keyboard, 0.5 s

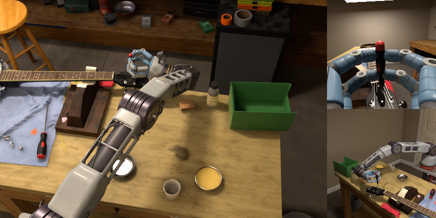R -164 1010 1032, -96 -19 23, 22 4 97, 9, tips 19 -13 130, 18 12 130, -18 9 131, -18 -11 131. Base. Camera 1194, -2 79 61, 100 2 0

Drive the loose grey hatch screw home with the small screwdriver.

> a1 f6 w1 k2 e7 x9 index 1 0 1 ring 1 0 -2
